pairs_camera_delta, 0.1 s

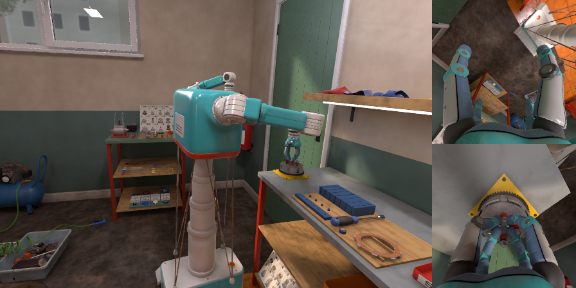R 420 84 1281, -3 97 24, -24 -24 94, 16, tips 0 -15 123, 15 0 123, 0 15 123, -15 0 123. L 85 -238 1591, -3 97 24, 36 23 -90, 126, tips 0 73 123, 73 0 123, 0 -73 123, -73 0 123. Base. Camera 482, 3 -97 -24

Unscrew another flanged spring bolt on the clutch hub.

R: position x=+0 y=+4 z=+1 rotation rx=+0.0 ry=+1.4 rz=+0.4 grip=+1 thumb thumb_x=+0 thumb_y=+0 thumb_z=+0 index index_x=+0 index_y=+0 index_z=+0 middle middle_x=+0 middle_y=+0 middle_z=+0 ring ring_x=+0 ring_y=+0 ring_z=+0 | base forward=+0 left=+0 turn_left=+0.0
